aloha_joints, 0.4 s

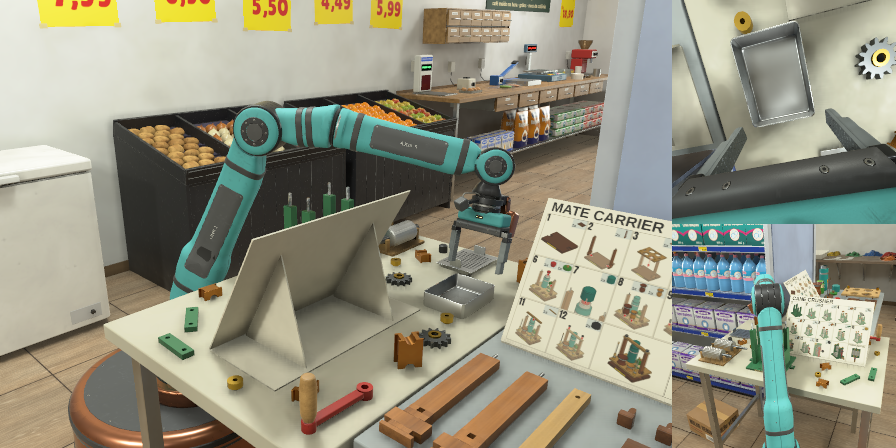R joints -16 20 82 -11 85 -59, 811 166 897, -5 -22 -97, -97 23 0, 110. Base. Camera 1124 -1079 1401, -46 83 -31, 88 48 0
[-0.275, 0.342, 1.431, -0.200, 1.480, -1.030, 1.00, 0.000, 0.000, 0.000]

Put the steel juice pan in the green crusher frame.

[-0.264, 0.339, 1.434, -0.203, 1.479, -1.037, 1.00, 0.000, 0.000, 0.000]
